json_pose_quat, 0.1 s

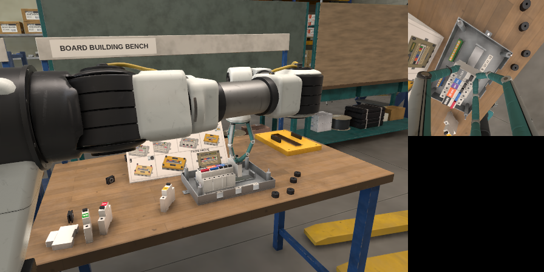R 456 -639 105, 0 0 -100, -100 -1 0, 28, tips 0 -51 201, 6 1 199, -4 1 199. Base. Camera -373 -204 497, 89 -33 -30, -35 -93 -3
{"arm": {"position": [0.456, -0.639, 0.105], "rotation": [0.001, 0.711, -0.703, 0.002], "gripper": 0.028, "thumb": [0.000, -0.051, 0.201], "index": [0.006, 0.001, 0.199], "middle": [-0.004, 0.001, 0.199]}, "base": [0.000, 0.000, 0.000]}

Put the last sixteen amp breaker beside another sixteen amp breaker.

{"arm": {"position": [0.456, -0.636, 0.098], "rotation": [-0.009, 0.706, -0.708, 0.009], "gripper": 0.032, "thumb": [0.000, -0.018, 0.197], "index": [-0.011, -0.023, 0.186], "middle": [0.012, -0.022, 0.186]}}
